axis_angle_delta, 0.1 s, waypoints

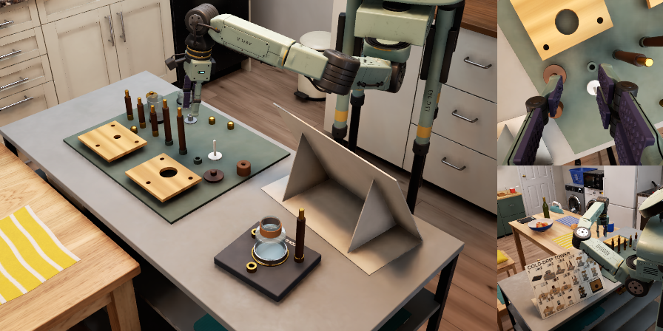R 599 -446 1021, 11 -13 -99, -76 -65 0, 38. Base. Camera 1841 232 1828, -75 -31 -58, -38 93 -1

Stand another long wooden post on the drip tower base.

position: -4.7 -7.1 -0.1; rotation: -0.63 -0.77 0.01 2.2
base: 0.0 0.0 0.0
